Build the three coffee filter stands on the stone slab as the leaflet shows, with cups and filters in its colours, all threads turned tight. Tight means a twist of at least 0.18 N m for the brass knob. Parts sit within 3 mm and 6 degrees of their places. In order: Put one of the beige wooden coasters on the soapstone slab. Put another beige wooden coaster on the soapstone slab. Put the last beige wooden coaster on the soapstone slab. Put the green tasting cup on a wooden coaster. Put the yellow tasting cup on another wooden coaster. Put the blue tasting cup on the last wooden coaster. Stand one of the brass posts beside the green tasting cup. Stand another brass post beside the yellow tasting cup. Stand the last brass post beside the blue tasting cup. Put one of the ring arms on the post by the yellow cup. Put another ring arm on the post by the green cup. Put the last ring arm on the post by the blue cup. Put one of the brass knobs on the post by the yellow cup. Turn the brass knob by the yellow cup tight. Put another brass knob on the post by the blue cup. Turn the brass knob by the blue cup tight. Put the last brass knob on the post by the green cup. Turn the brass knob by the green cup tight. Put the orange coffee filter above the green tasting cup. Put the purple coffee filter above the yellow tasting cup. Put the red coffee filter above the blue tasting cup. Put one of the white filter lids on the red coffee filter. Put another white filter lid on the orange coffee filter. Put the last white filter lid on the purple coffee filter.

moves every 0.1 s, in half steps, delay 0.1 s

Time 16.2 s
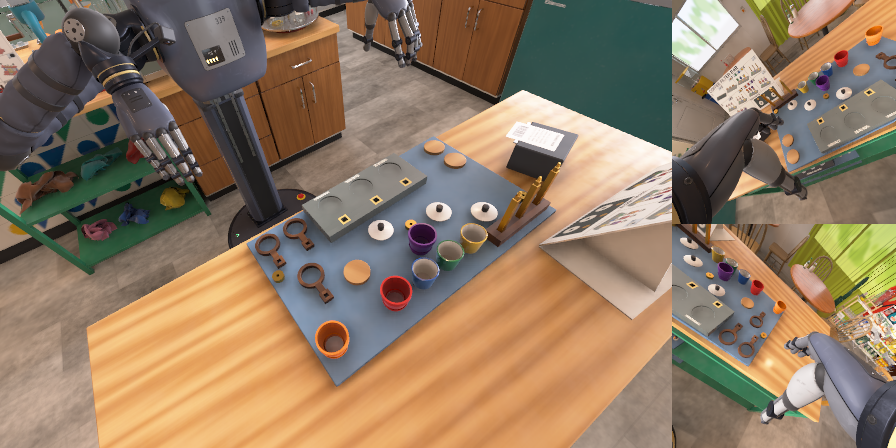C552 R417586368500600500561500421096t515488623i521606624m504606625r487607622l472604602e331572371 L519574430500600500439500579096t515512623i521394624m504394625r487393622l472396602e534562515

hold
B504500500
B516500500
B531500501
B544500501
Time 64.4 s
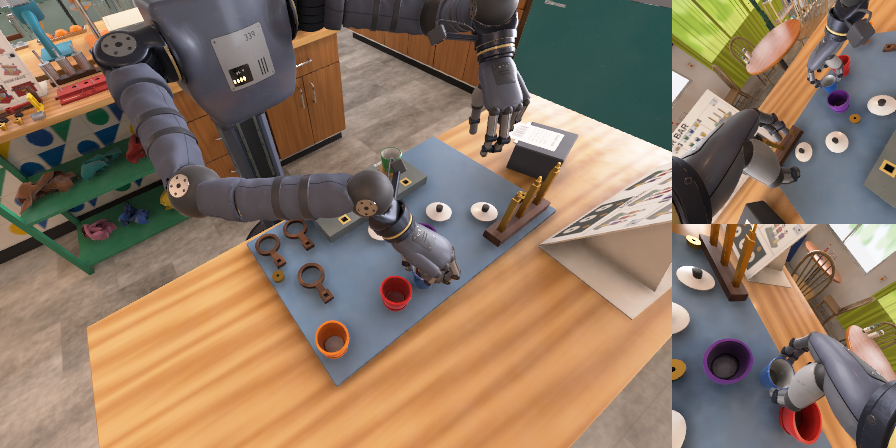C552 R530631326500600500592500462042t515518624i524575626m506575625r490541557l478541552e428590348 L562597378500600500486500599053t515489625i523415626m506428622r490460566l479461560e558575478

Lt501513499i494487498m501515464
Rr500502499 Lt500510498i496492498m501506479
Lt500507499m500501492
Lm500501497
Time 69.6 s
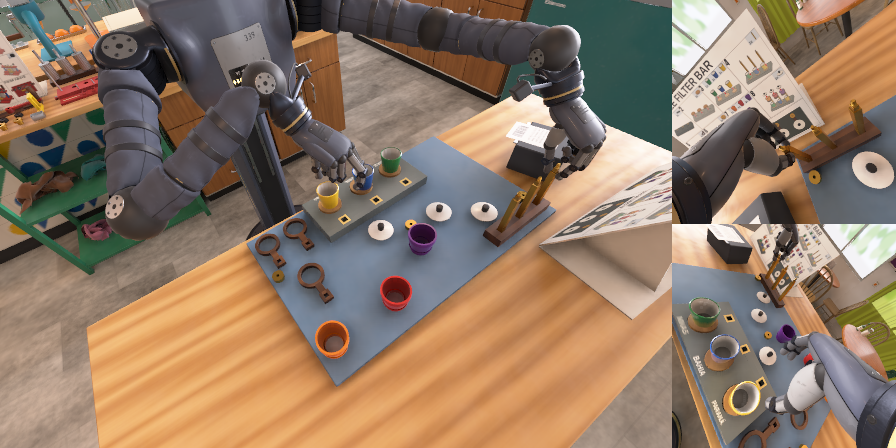C552 R489606366501600500593499463071t515504624i524590626m506590625r490541563l478540556e401591338 L599612368500600500442500582002t515466625i516442626m506456574r490460566l479461560e554577461

R441482398 Li502512496m500500497r500500497
R441482398r500500502l501500502 Lm500500497r500500497l501499497
R441484398 Lm500500497
R441484398 Lm500500497r500500497
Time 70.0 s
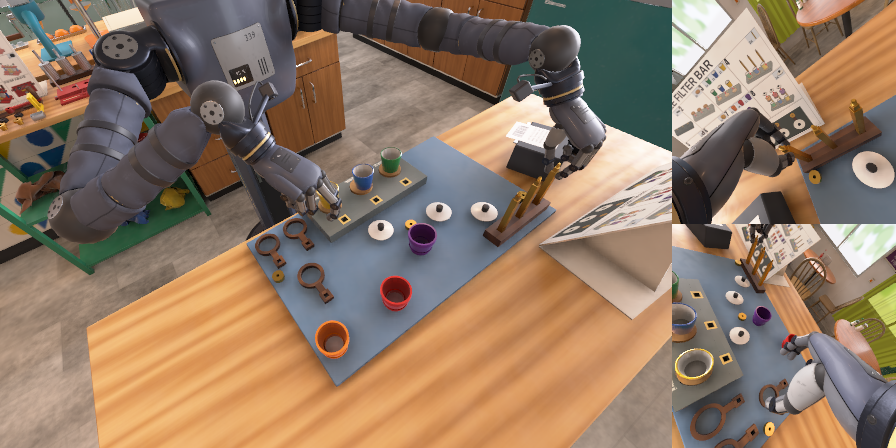C552 R476602343500600500593499463071t515504624i524590626m506590625r490541565l478540558e381587336 L600613368500600500442500582000t515464624i516442626m506456570r490460562l479461556e554577461

R442484400r500499500l500499501 Lm500500497r500500497l500500498
R442482400
R441482398 Lm500500497r500499497l500500498
R441484398
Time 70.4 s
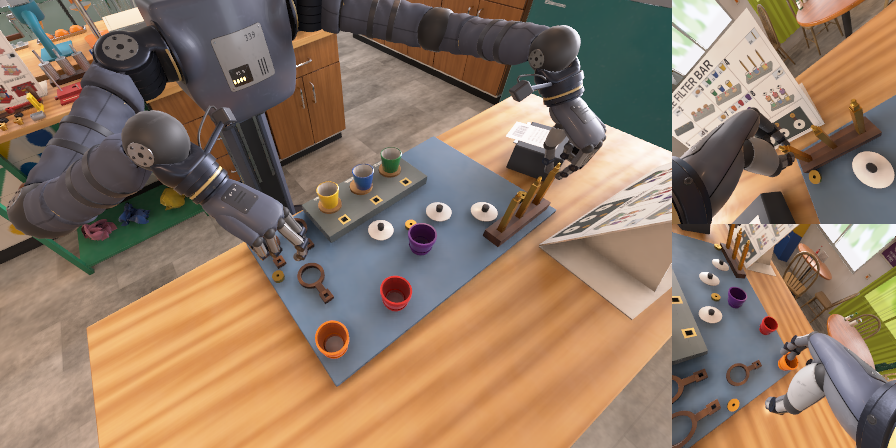C552 R464599321500600500593500463071t515504624i524590626m506590625r490540566l479539560e368583337 L600613368500600500442500582000t515464624i516442626m506456567r490460559l479460553e554577461

R442486400e474478503 Lm500500497l500499498
R443490406501502502500
R448492415 Lm500499498r499499499
R459498431500500500500
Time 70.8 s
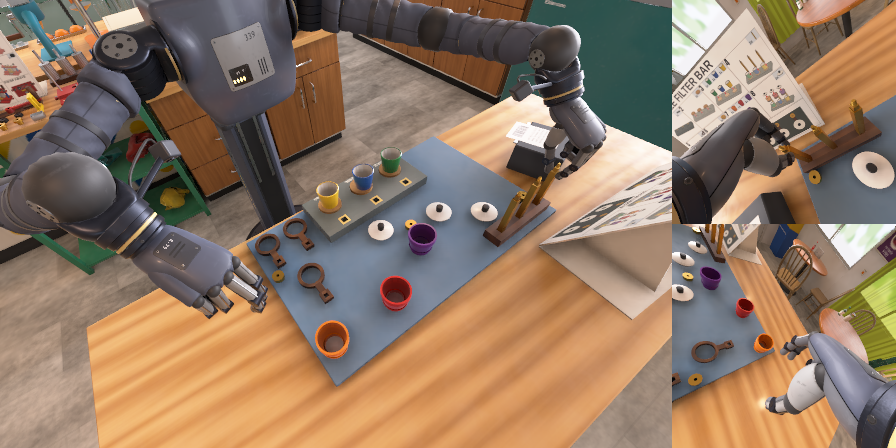C552 R451596299500600501593500462071t515504624i524590626m506590625r490540566l479539560e362579337 L600612368500600500442500582000t515464624i516442626m507456564r491459557l479459551e554577461

R471504448
R482508469 Lr500498499l500499500
R491508484
R495506496
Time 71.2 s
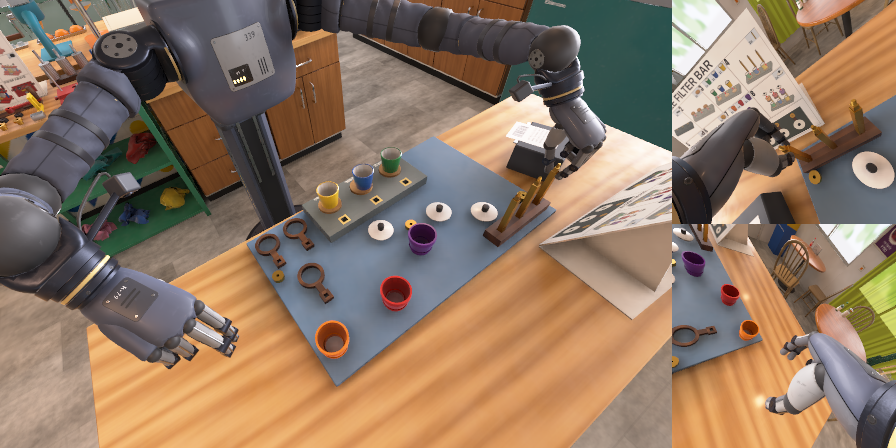C552 R444596287500600501593500462071t515504624i524590626m506590625r490540566l479539560e362578337 L600613368500600500442500582001t515464624i516442626m507455563r490458556l478459551e554577461

hold
R500500500
hold
R500500500
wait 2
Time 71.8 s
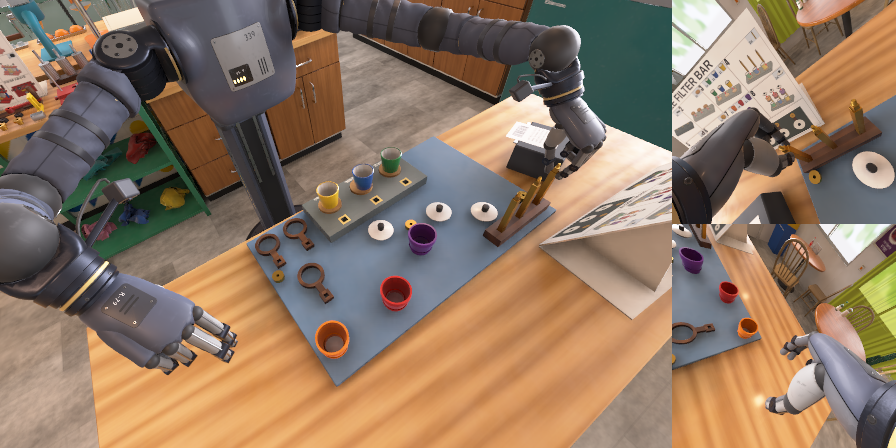C552 R444597286500600501593500462071t515504624i524590626m506590625r490540566l479539560e362578337 L600613368500600500442500582001t515464624i516442626m507455563r490457556l478458551e554577461

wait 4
L498474501t501482493i503519492m500500501r500501501
L498444501t503473488i505527487
L493414504
L479402507t503473488i505527487m500500499r500499500e507454505
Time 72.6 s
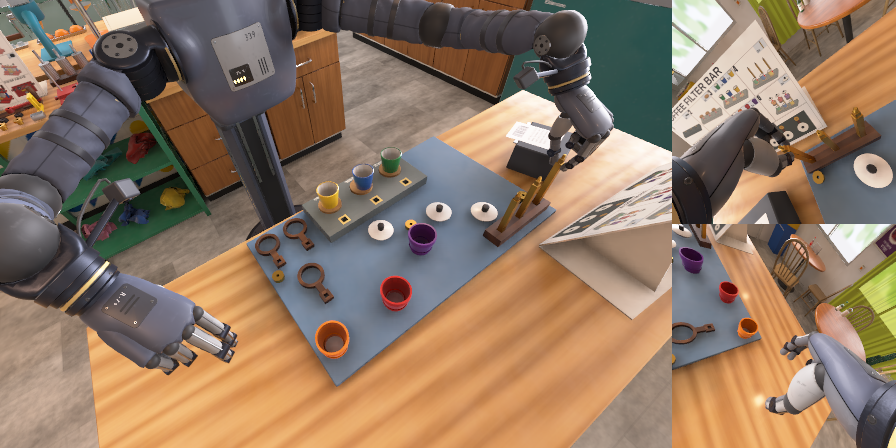C552 R444597286500600501593500462071t515504624i524590626m506590625r490540566l479539560e362578337 L599605368500600500442500582000t515464624i516443625m507455564r490458556l478458551e555575460

L449420519i505528486
L418452530500500500500
L399480536
L393494537
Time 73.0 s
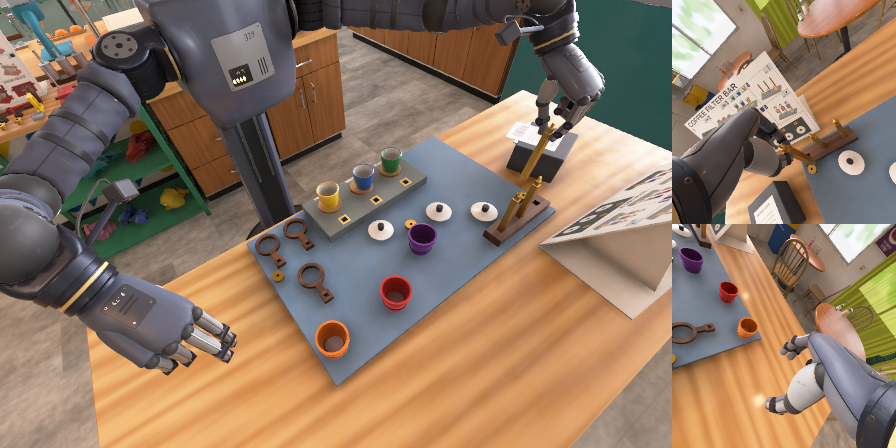C552 R444597286500600501593500462071t515504624i524590626m506590625r490540566l479539560e362578337 L583590373501600499442501582000t514463624i517443626m507455563r490457556l478458551e557570469

L389500539
L388500537501502502500t506473488r499500499
L388500537
L389502539e502498515
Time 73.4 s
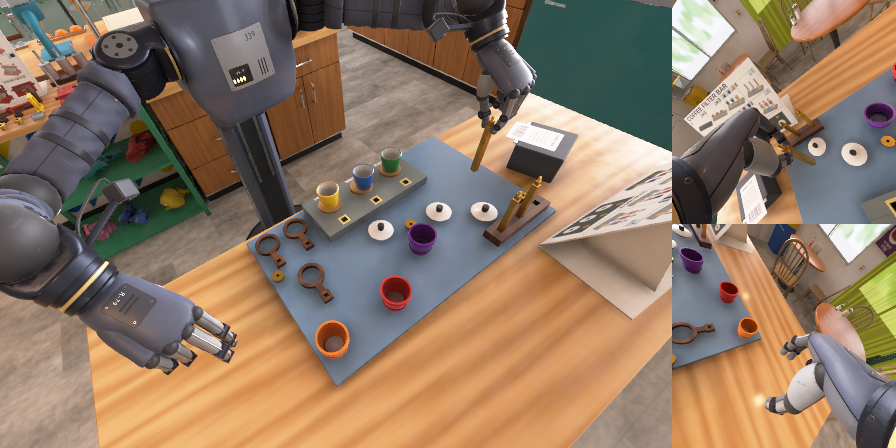C552 R444597286500600501593500462071t515504624i524590626m506590625r490540566l479539560e362578337 L562590380501600499443501582000t514463624i517443626m507455563r490457556l478458551e558572475

L393508539e500498509
L398514534e500508504
L413528528e498510497
L430540523e497518495
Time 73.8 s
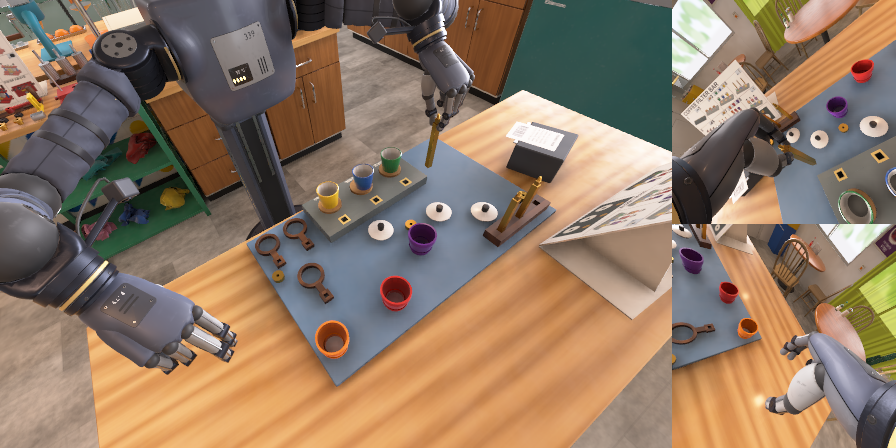C552 R444597286500600501593500462071t515504624i524590626m506590625r490540566l479539560e362578337 L537594389501600499443501582000t514463624i517443626m507455563r489457556l478458551e558573478

L453544515e497522499
L473542508
L487532505
L495522503
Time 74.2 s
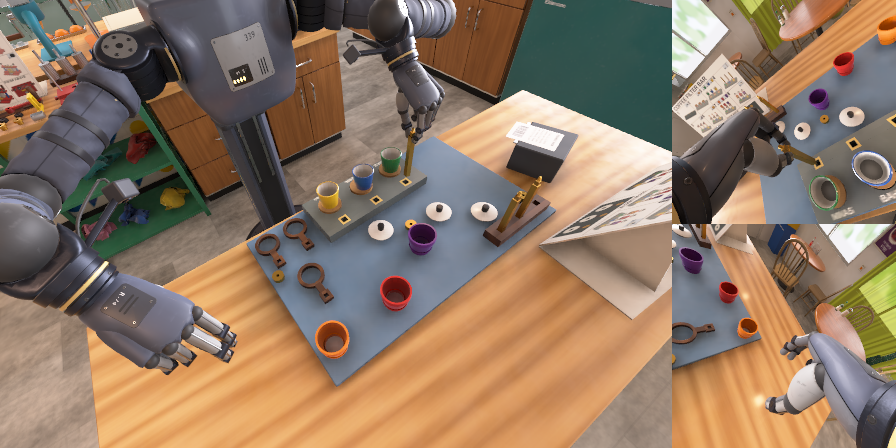C552 R444597286500600501593500462071t515504624i524590626m506590625r490540566l479539560e362578337 L530602391500600500443501582000t514463624i517443626m507455563r489457556l478458551e558576478

L500510500
L500506500
Lt507473488
hold
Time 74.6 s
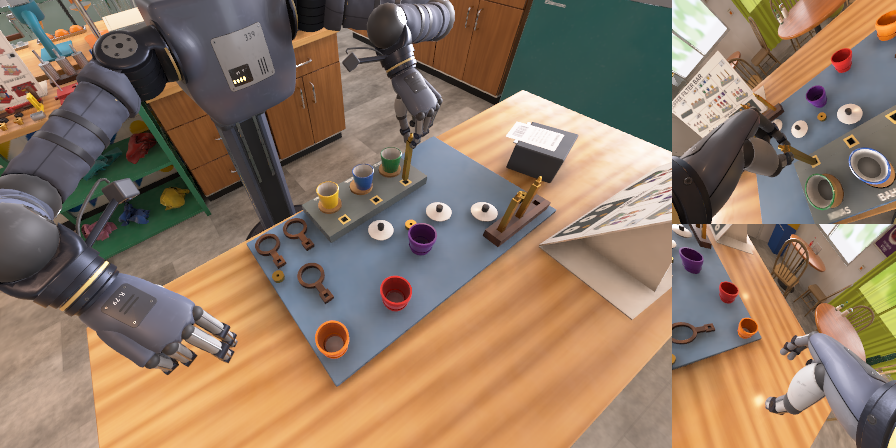C552 R444597286500600501593500462071t515504624i524590626m506590625r490540566l479539560e362578337 L530604391500600500443500582000t514463624i517443626m507455563r489457556l478458551e557578478

hold
hold
hold
L500498500
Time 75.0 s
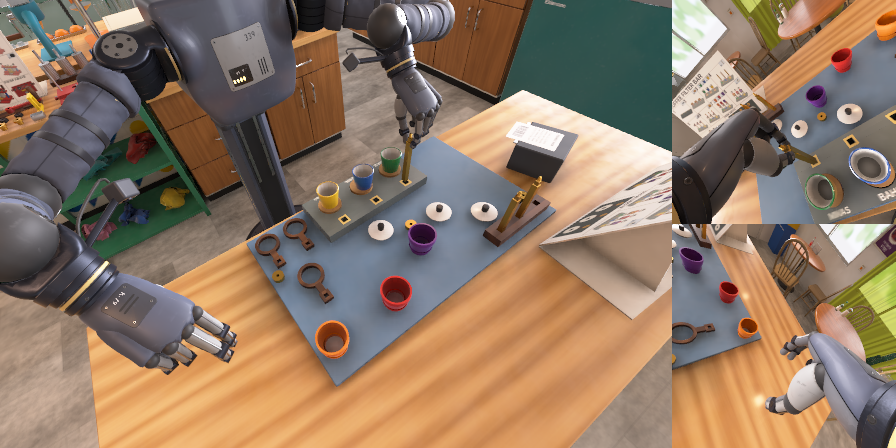C552 R444597286500600501593500462071t515504624i524590626m506590625r490540566l479539560e362578337 L530604391500600500443500582000t517463624i517443626m507455563r489457556l478458551e557578478

hold
hold
hold
L499498503497502499500
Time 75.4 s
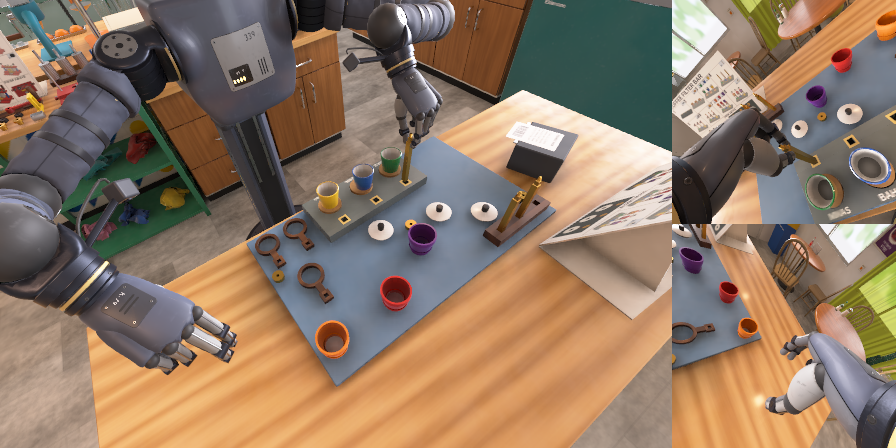C552 R444597286500600501593500462071t515504624i524590626m506590625r490540566l479539560e362578337 L530604391500600500443500582000t517463624i517443626m507455563r489457556l478458551e557578478

L498498505495504496500
L499500507494502494500
L498504505t503473488
L499508503
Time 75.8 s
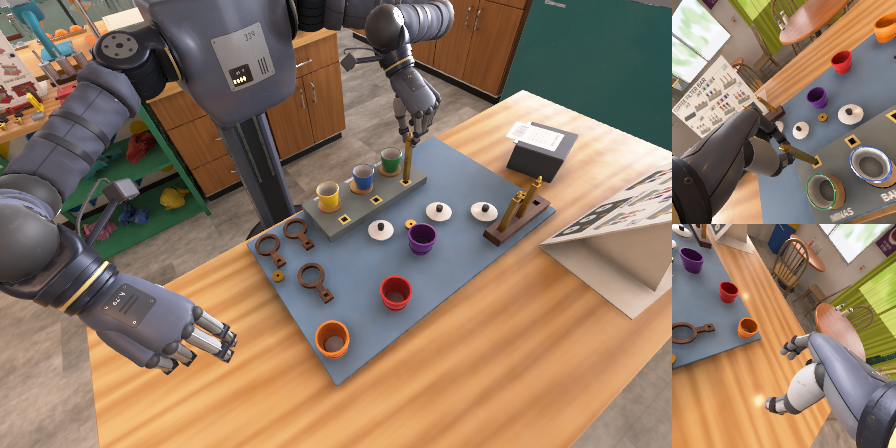C552 R444597286500600501593500462071t515504624i524590626m506590625r490540566l479539560e362578337 L530604392503600497444505583000t517463624i517443626m507455563r489457556l478458551e557578480

L500508500
L500506500
L500506500
L500506500
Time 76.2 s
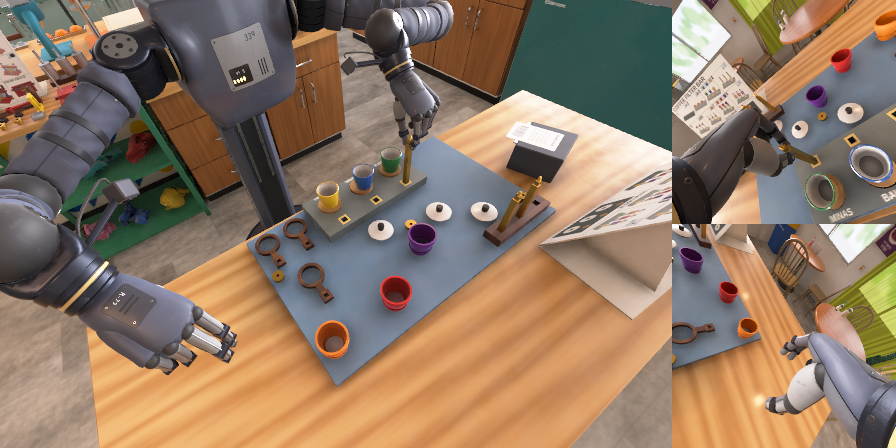C552 R444597286500600501593500462071t515504624i524590626m506590625r490540566l479539560e362578337 L530606392503600497444505583000t517463624i517443626m507455563r489457556l478458551e557579481

L500508500
L500510500
L500510500
L500510500
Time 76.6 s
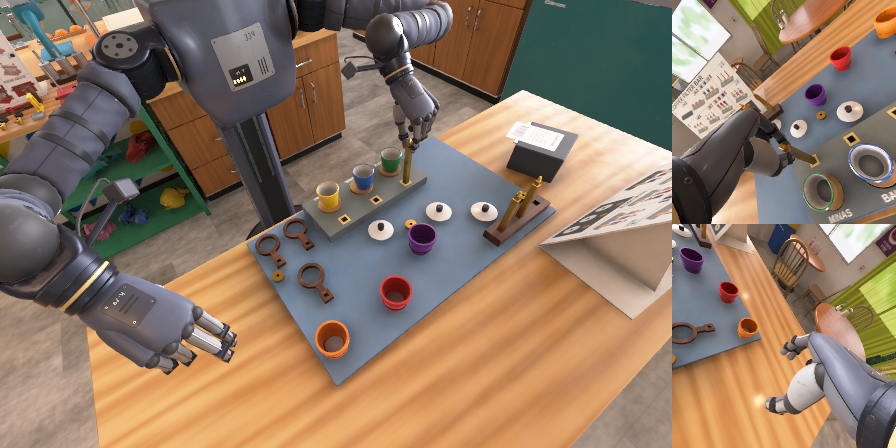C552 R444597286500600501593500462071t515504624i524590626m506590625r490540566l479539560e362578337 L530608392503600497444505583000t517463624i517443626m507455563r489457556l478458551e557580481

L498510501
L498506501
hold
hold
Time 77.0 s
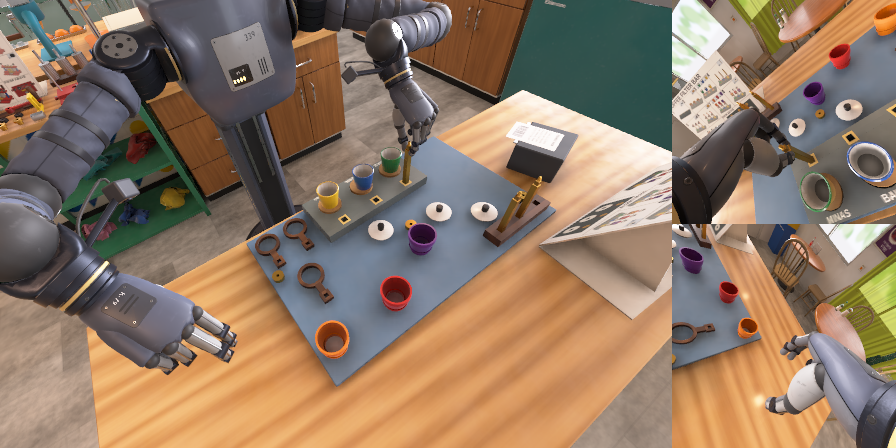C552 R444597286500600501593500462071t515504624i524590626m506590625r490540566l479539560e362578337 L530610392503600497444504583000t517463624i517443626m507455563r489457556l478458551e557581482

hold
L501500502t501486495i502515494
Lt500499500i500501500
L500498500t500502500i500499500
Lt500502500i500497500
Lt500503499i500497499
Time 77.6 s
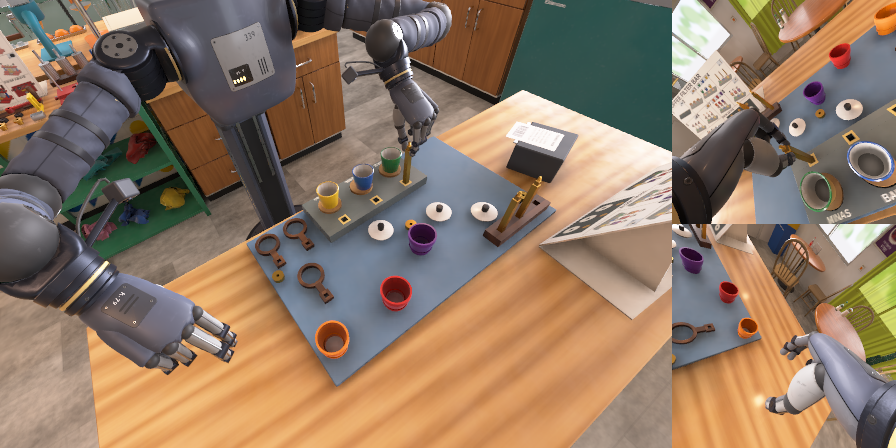C552 R444597286500600501593500462071t515504624i524590626m506590625r490540566l479539560e362578337 L530610392503600497444505583002t516465625i516441626m507455563r489457556l478458551e557581482

Lt500507500i499492500m500500502r500501502l500501501
Lt499507500i499493500m500503504r500500504l501502505
Lm500500505r500501505l500501503
Lm500502506r501503505l501502505
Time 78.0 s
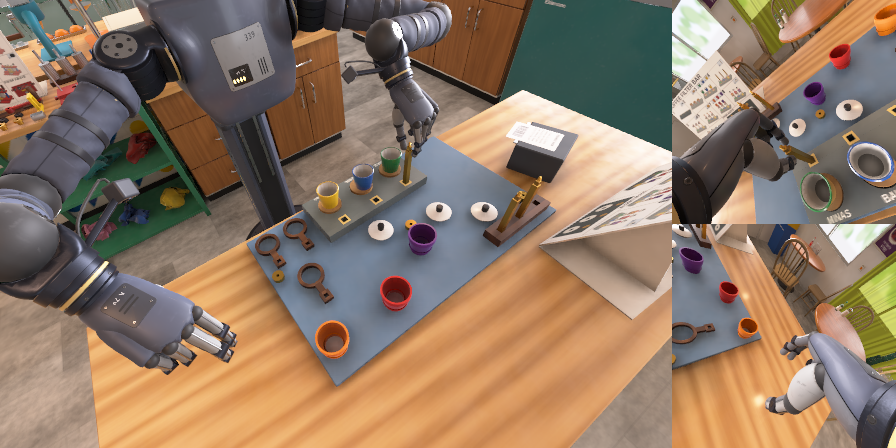C552 R444597286500600501593500462071t515504624i524590626m506590625r490540566l479539560e362578337 L530610392503600497444505583011t516471624i516434626m507456565r490458558l478459553e557581482

Lm500500507r501503504l501501504
Lr500501504l501501504
Lr500500502
L500488500m499499502r500500502
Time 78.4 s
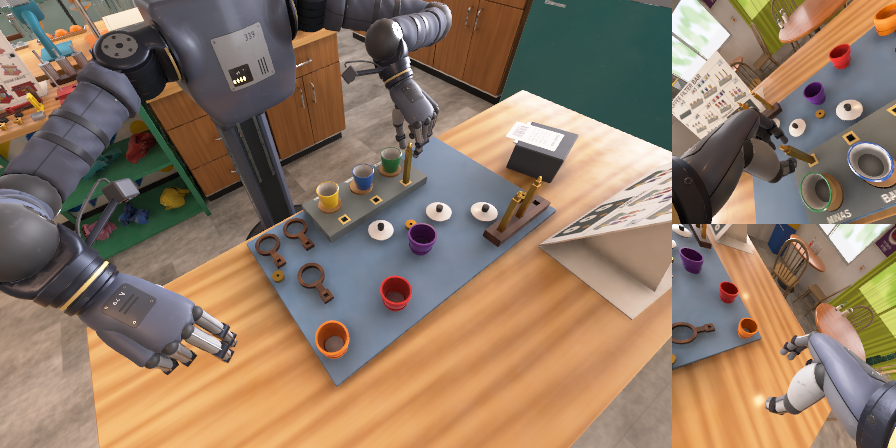C552 R444597286500600501593500462071t515504624i524590626m506590625r490540566l479539560e362578337 L530610392503600497444505583014t515473624i515433626m507457572r490460564l479461558e557581482

L500466500l500500501
L502440499
L503416498
L521410488e506456478
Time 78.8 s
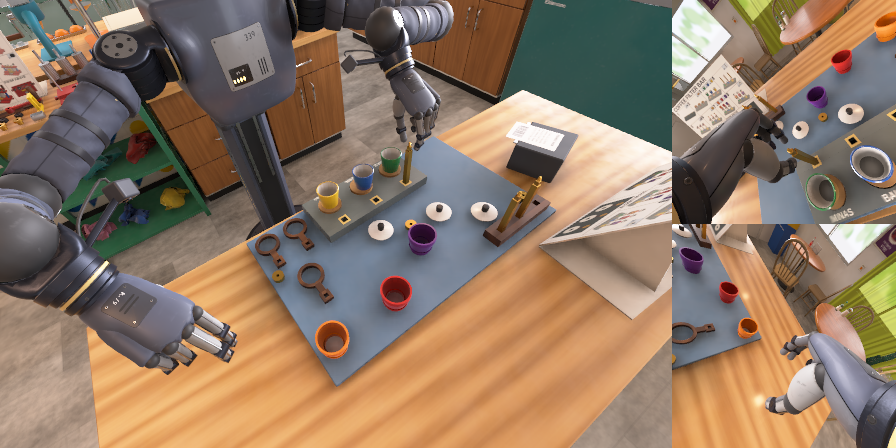C552 R444597286500600501593500462071t515504624i524590626m506590625r490540566l479539560e362578337 L531601392503600496444505583014t515474624i515432626m506456574r490460566l479461560e558576479

L547426474e505460484
L572454457503500501500
L588482448
L595498444501500502500
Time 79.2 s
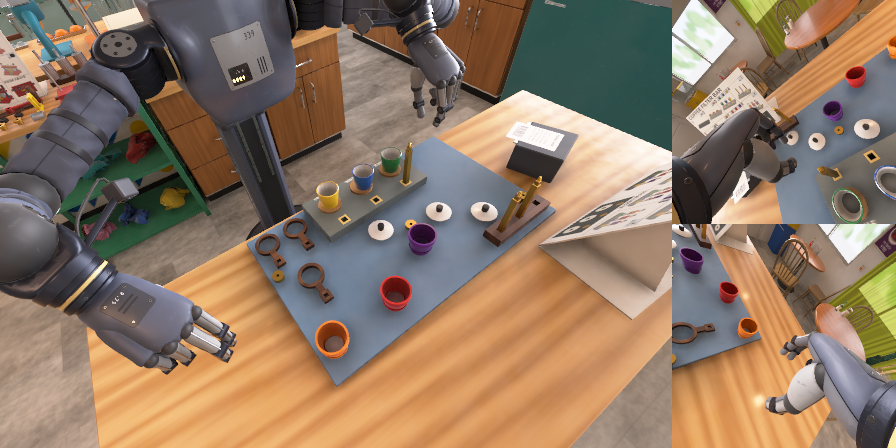C552 R444597286500600500593500462071t515504624i524590626m506590625r490540566l479539560e362578337 L540587386503600497444504583014t515474624i515432626m506456574r490460566l479461560e558570476

L597502444
L597500444500498500500
L598500445500498500500
L595506444500498500500
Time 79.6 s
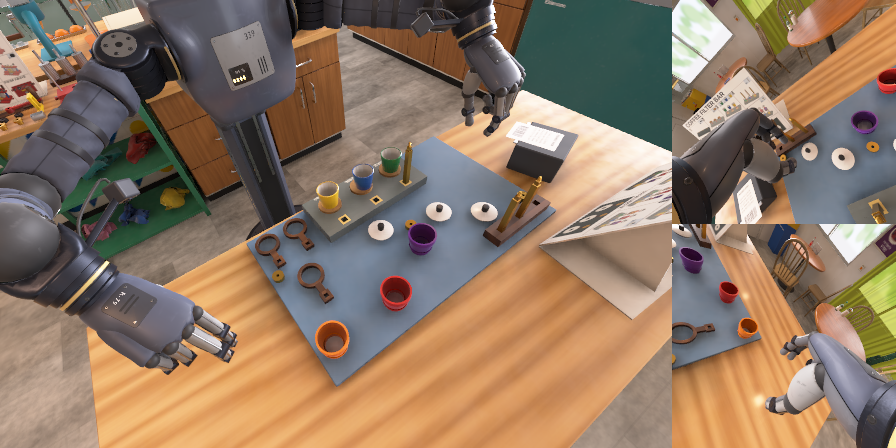C552 R444597286500600500593500462071t515504624i524590626m506590625r490540566l479539560e362578337 L561587374501600499444501583014t515474624i515432626m506456574r490460566l479461560e557570469

L590512447
L580526455500500500500
L565538464
L547544474e493504474
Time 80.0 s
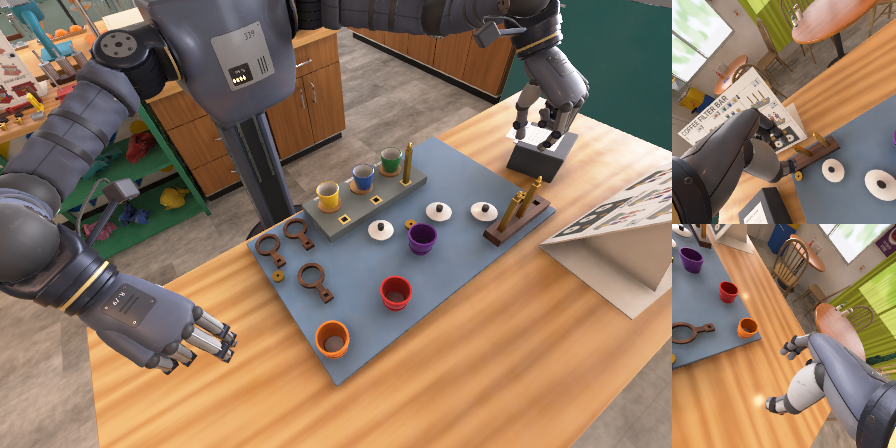C552 R444597286500600500593500462071t515504624i524590626m506590625r490540566l479539560e362578337 L580589363499600500444500583014t515474624i515432626m506456574r490460566l479461560e555569459

L530546483501498497500
L514538492
L505526497
L500516500
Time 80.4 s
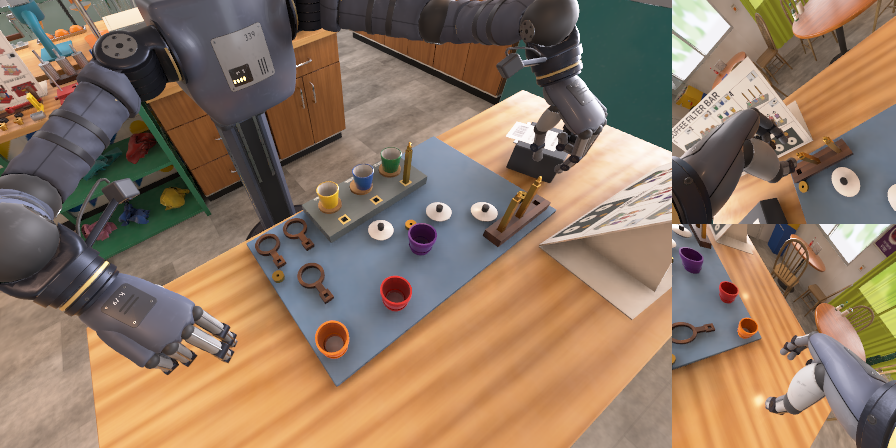C552 R444597286500600501593500462071t515504624i524590626m506590625r490540566l479539560e362578337 L587598359500600501443499582014t515474624i515432626m506456574r490460566l479461560e553571454

L500508500
L500504500
hold
hold
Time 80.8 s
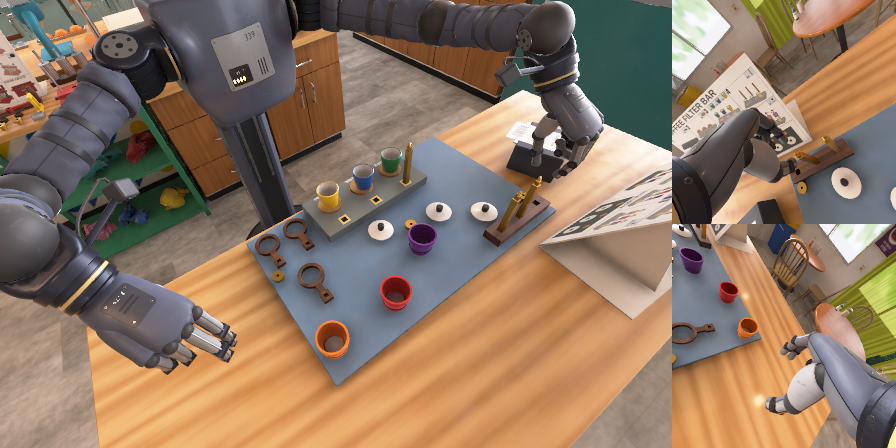C552 R444597286500600501593500462071t515504624i524590626m506590625r490540566l479539560e362578337 L587601359500600500443500582014t515474624i515432626m506456574r490460566l479461560e553572455

hold
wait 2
R512502521500490500500
R524506544499478503500t500504500i500498500m500497500
R540508567500464504500i500497500
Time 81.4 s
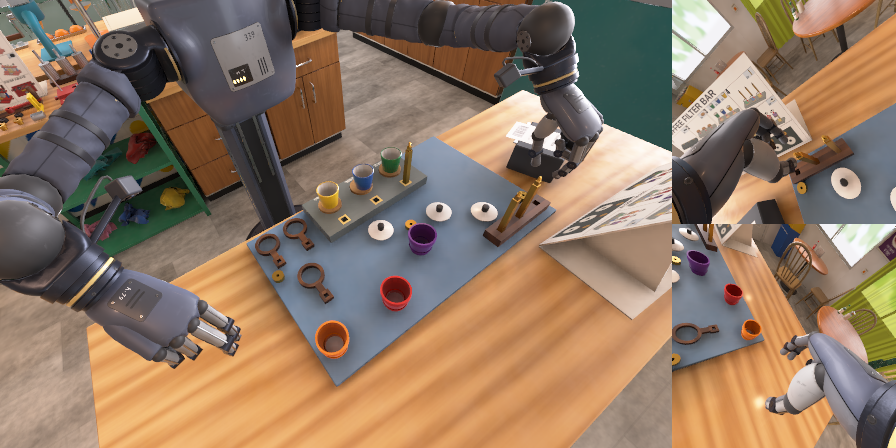C552 R446598291499600500595501470070t515504624i524590626m506589625r490540566l479539560e363579337 L587601359500600500443500582014t515474624i515432626m506456574r490460566l479461560e553572455

R552510585501454506500
R557514594503450505500t500502500i500501500 L501500502
R558514596503448505500t501507500i500498500m500496500r500501498l500501498
R556512597503448505500t500501500i500501500m500499500r500501500l501500500e548508491
